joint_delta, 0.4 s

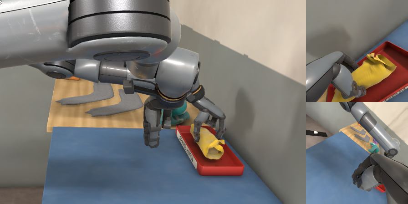R joints 96 68 -97 120 107 -33 -13, 512 -40 154, 1 1 -100, 25 97 1, 0, tips 16 43 122, 24 53 125, 6 51 125, -13 42 61. L joints 63 22 -43 41 49 -51 12, 800 167 49, -1 0 -100, -97 23 1, 39, tips 16 -11 124, 25 -67 125, 6 -67 126, -14 -43 56. Torso joints 624. Camera 183 -753 494, 39 87 -30, 92 -38 10

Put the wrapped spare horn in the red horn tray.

R500501500501499500501500t500502500i500497499m500497499r500500500 L496485495471500524492486t503467493i499517495m500516493r500500500
